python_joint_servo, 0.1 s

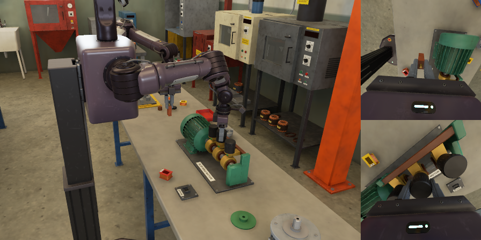R joints 96 -2 -124 63 -62 19 -171, 546 2 193, 0 0 -100, -50 -87 0, 47. L joints 116 63 -125 126 -74 2 59, 377 263 272, 0 0 -100, 100 0 0, 15. Torso joints 857. Base. Camera -99 -1091 850, 34 84 -42, 93 -36 1
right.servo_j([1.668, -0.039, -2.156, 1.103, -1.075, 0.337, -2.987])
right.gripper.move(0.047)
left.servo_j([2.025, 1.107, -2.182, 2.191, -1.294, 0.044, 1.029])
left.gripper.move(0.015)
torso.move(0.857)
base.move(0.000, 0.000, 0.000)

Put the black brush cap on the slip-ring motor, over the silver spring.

right.servo_j([1.635, -0.042, -2.140, 1.074, -1.085, 0.316, -2.893])
right.gripper.move(0.037)
left.gripper.move(0.008)
